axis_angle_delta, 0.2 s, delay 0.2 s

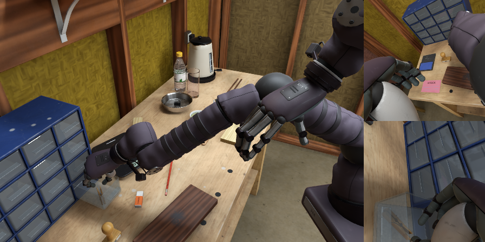R 829 -331 934, 24 -38 -89, 95 28 14, 8, tips 14 24 140, 15 59 141, 7 36 74, -9 33 65, -23 33 58. L 408 -76 1230, 0 0 -100, -100 0 0, 114, tips 15 24 137, 21 -109 141, 4 -109 141, -13 -110 136, -28 -111 118. Camera 660 345 1598, -12 -82 -56, -99 16 -2

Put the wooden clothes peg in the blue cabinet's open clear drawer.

right position: -0.1 0.0 0.7; gripper: 0.8; thumb: 0.1 0.0 0.0; index: 0.0 0.0 0.0; middle: 0.0 -0.1 0.5; ring: 0.0 -0.1 0.5; little: 0.0 -0.1 0.4
left position: 0.0 0.0 0.0; rotation: -0.61 -0.79 0.08 0.1
